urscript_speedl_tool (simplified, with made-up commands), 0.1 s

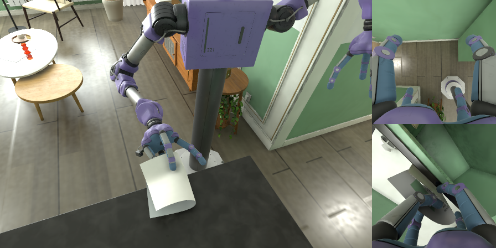R -13 649 407, 36 4 -93, 93 4 36, 73, tips 0 17 154, 23 0 179, 0 109 179, -22 0 179. L 663 457 657, 22 89 -40, -47 -26 -84, 195, tips 0 110 179, 110 0 179, 0 -110 179, -110 0 179. Camera 1722, 4 73 69, 100 -5 0

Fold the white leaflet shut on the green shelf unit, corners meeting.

right: speedl(in_tool([0.004, -0.001, -0.002, 0.01, -0.02, 0.03]), a=5)
right: rq_move(159)
right: set_thumb([0.000, 0.001, -0.011])
right: set_index([0.000, 0.000, 0.000])
right: set_middle([0.000, 0.000, 0.000])
right: set_ring([0.000, 0.000, 0.000])
left: speedl(in_tool([0.000, 0.000, 0.000, 0.00, 0.00, 0.00]), a=5)
left: rq_move(0)
left: set_thumb([0.000, 0.000, 0.000])
left: set_index([0.000, 0.000, 0.000])
left: set_middle([0.000, 0.000, 0.000])
left: set_ring([0.000, 0.000, 0.000])
